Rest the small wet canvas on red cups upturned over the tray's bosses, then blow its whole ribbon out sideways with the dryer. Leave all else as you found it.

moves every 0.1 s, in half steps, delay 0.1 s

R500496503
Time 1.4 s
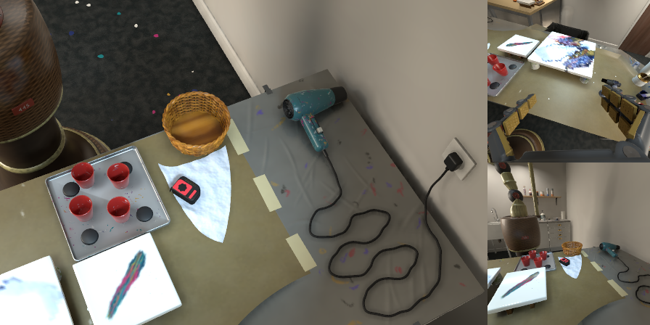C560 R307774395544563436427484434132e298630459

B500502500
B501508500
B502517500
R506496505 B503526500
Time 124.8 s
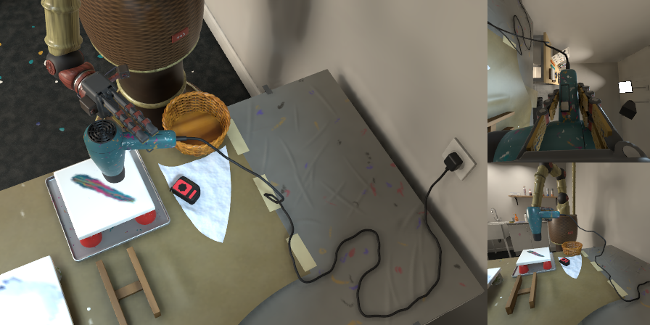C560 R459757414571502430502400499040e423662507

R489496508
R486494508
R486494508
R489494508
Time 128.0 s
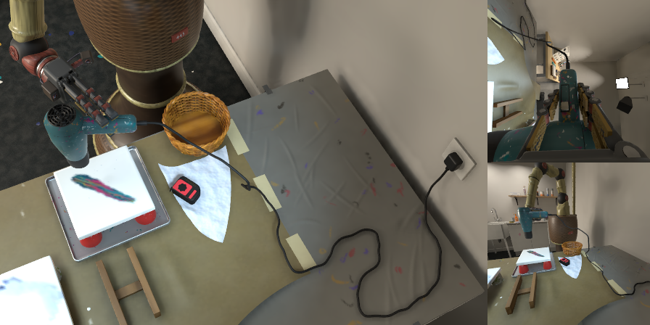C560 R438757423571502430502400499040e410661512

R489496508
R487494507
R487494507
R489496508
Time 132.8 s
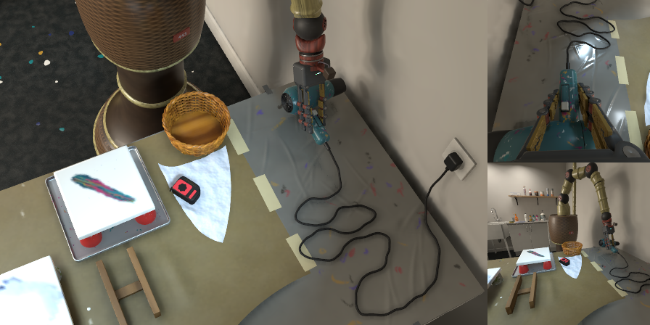C560 R565826472514585449413485453040e516672529

R500528503
R496514501
R494506502
hold
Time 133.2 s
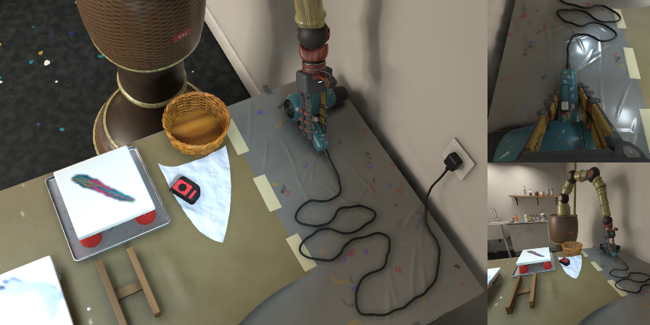C560 R567833473512585448412485455040e520679528

hold
R496506501500500500523
hold
hold
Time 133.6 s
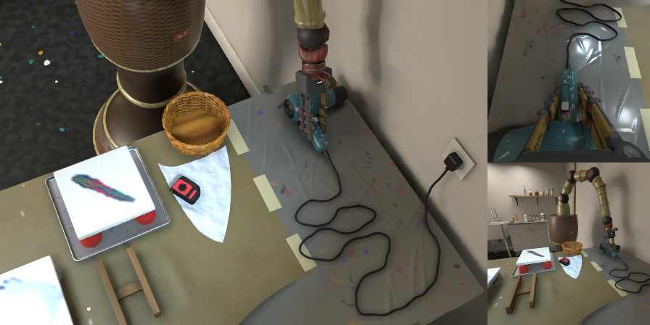C560 R567834473512585449412486455040e520679528

hold
hold
R496494501
hold
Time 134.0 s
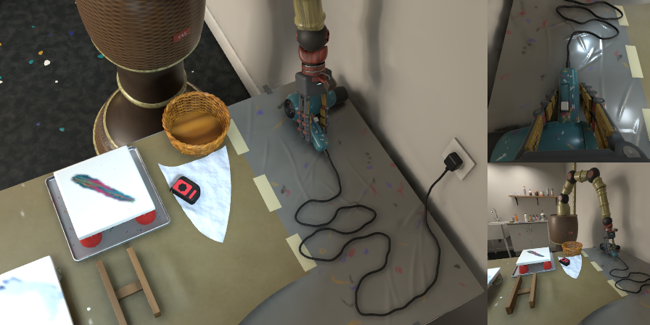C560 R567835472512585449412486455053e520680528

hold
R497492500
R500486497
R502476499
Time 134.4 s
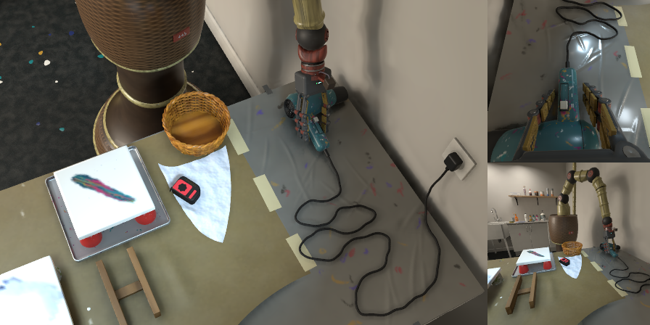C560 R567834473512585449412486455063e520679528

R501462502
R499452506501502502500
R499446508
R497454512501502502500
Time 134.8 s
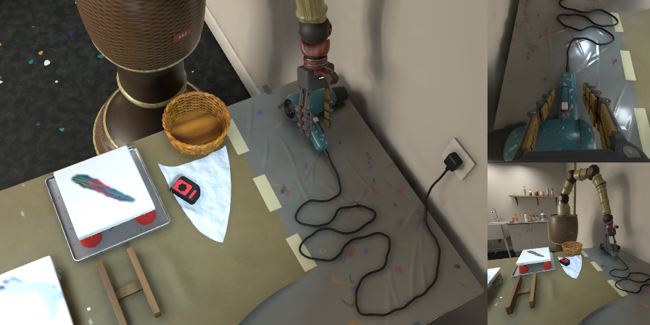C560 R567829473512585449412486455063e519673529

R495466511
R495480506
hold
hold
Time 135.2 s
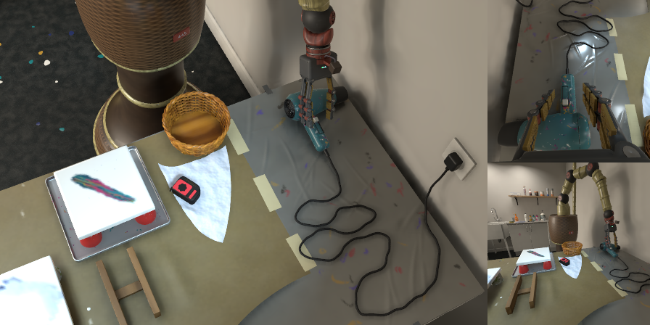C560 R567820475511586450411485456063e518667531

hold
hold
hold
R494496499
hold
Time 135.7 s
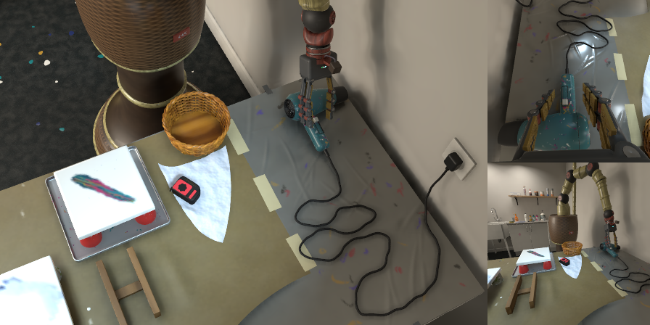C560 R567820475511586450411485456063e518667531

R496496498
hold
hold
R507496507497500500500
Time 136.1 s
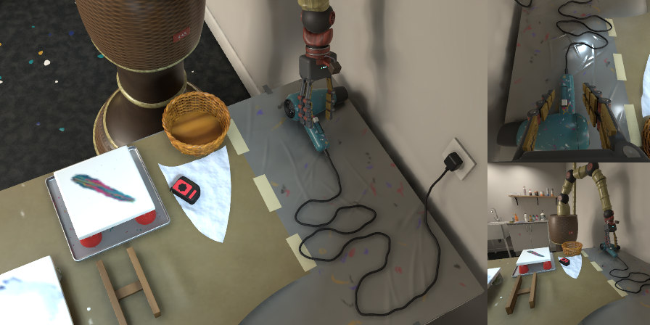C560 R567820474511586450411485456063e518667531

R519496516493500497500
R533496523492500496500
R541496527489498495500
R535502524490498497500
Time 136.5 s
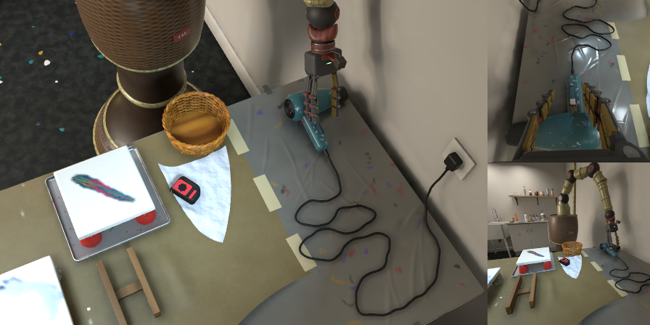C560 R573820478512583446411485457063e520668534

R521512519495500496500
R509516509498500497500
R498516501
R499510491
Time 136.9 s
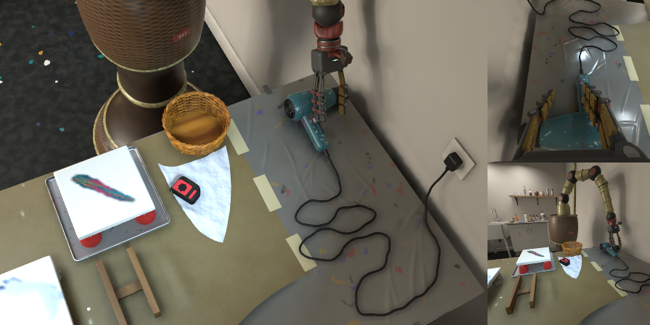C560 R577823481514580442411484457063e523673538

R502510482
R507510475
R507510473
R505510477
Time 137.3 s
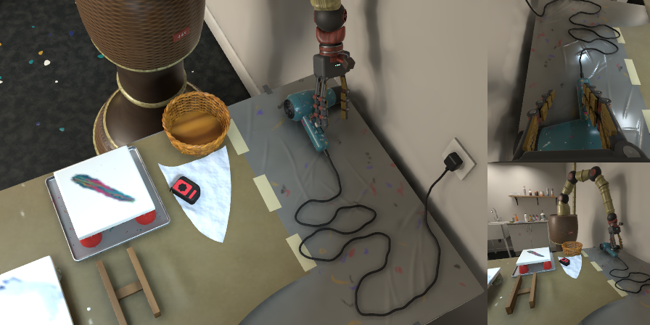C560 R579824477513580442411484457063e524675536

R504508482
R502496489
R498482497
R490456503503500498500
